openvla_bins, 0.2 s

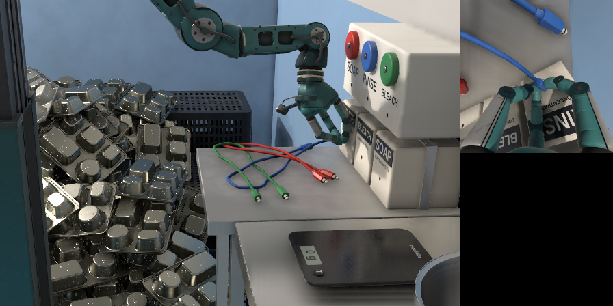R 256 -34 1436, 52 78 35, 68 -63 38, 6, tips 0 -5 152, 20 11 150, -5 3 153. Base. Camera 1414, 2 -94 -35

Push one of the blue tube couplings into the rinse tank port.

130 128 128 127 128 127 48 128 128 128 128 128 128 128 128 128 128 128 128
